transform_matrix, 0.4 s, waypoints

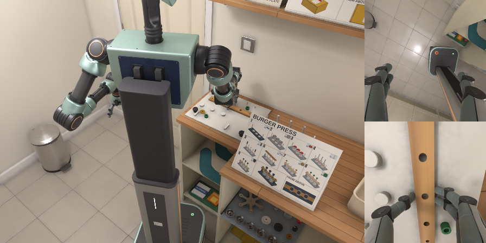R 544 -282 25, 0 0 -100, 91 -42 0, 36, tips 0 -28 146, 12 26 147, -12 26 147. L 214 283 127, 0 0 -100, 0 -100 0, 126, tips 0 75 145, 12 -74 147, -12 -74 147. Base. Camera -951 -347 1203, 73 18 -66, 22 -98 -3
right matrix: 0.419 0.908 0.001 0.544 0.908 -0.418 -0.004 -0.282 -0.003 0.003 -1.000 0.025; gripper: 0.036; thumb: 0.000 -0.028 0.146; index: 0.012 0.026 0.147; middle: -0.012 0.026 0.147
left matrix: 1.000 -0.001 0.003 0.214 -0.001 -1.000 -0.001 0.283 0.003 0.001 -1.000 0.127; gripper: 0.126; thumb: 0.000 0.075 0.145; index: 0.012 -0.074 0.147; middle: -0.012 -0.074 0.147
base: 0.000 0.000 0.000

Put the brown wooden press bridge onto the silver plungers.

right matrix: 0.427 0.904 0.001 0.544 0.904 -0.427 -0.004 -0.282 -0.004 0.002 -1.000 0.023; gripper: 0.018; thumb: 0.000 -0.005 0.137; index: 0.012 0.009 0.141; middle: -0.012 0.009 0.142
left matrix: 1.000 -0.001 0.005 0.215 -0.001 -1.000 -0.003 0.283 0.005 0.003 -1.000 0.127
